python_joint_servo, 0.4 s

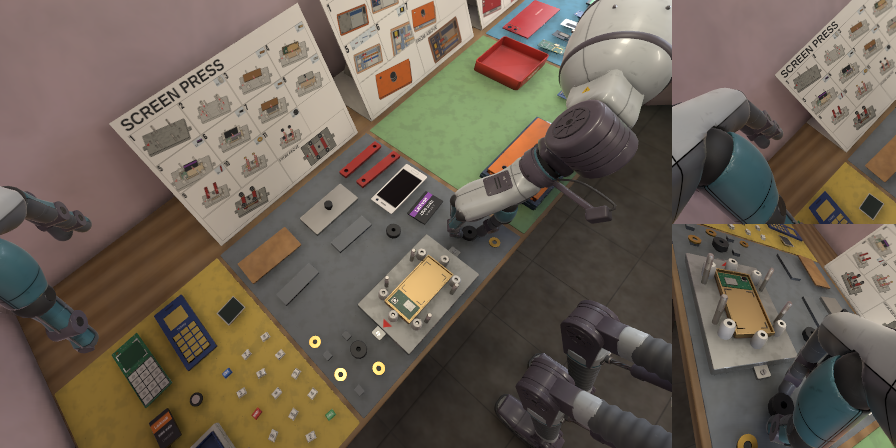R joints 132 32 -102 141 51 -66 72, 482 84 24, 0 -1 -100, 68 73 -1, 12, tips 21 35 153, 23 80 155, 9 55 79. L joints 20 107 31 89 113 -67 -10, 703 582 326, 0 0 -100, -95 30 0, 119, tips 21 14 152, 30 -130 154, 6 -130 154. Torso joints 282. Camera 395 442 648, 41 -26 -88, -68 -72 -10
right.servo_j([2.303, 0.561, -1.781, 2.453, 0.898, -1.149, 1.251])
right.gripper.move(0.012)
right.move_thumb(0.021, 0.035, 0.153)
right.move_index(0.023, 0.080, 0.155)
right.move_middle(0.009, 0.055, 0.079)
left.servo_j([0.349, 1.875, 0.537, 1.550, 1.978, -1.174, -0.181])
left.gripper.move(0.119)
left.move_thumb(0.021, 0.014, 0.152)
left.move_index(0.030, -0.130, 0.154)
left.move_middle(0.006, -0.130, 0.154)
torso.move(0.282)

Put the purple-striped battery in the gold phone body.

right.gripper.move(0.014)
right.move_thumb(0.021, 0.034, 0.153)
right.move_index(0.023, 0.081, 0.155)
left.move_thumb(0.021, 0.013, 0.152)
